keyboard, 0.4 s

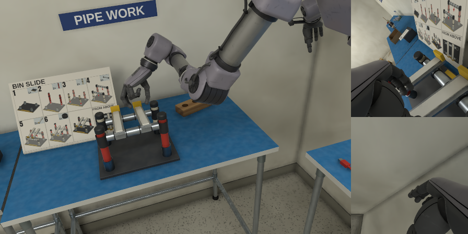R 570 460 1271, 20 98 -2, 32 -4 95, 96, tips 15 -12 123, 26 105 124, 5 106 125, -16 106 122, -40 102 103. L -186 502 932, 4 98 -20, 97 0 23, 47, tips 15 -16 124, 23 -79 125, 5 -78 125, -11 -40 66, -27 -38 59. Base. Camera 1558, -5 53 85, 100 9 0

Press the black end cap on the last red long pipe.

L> d1 f19 s1 k1 q2 z4
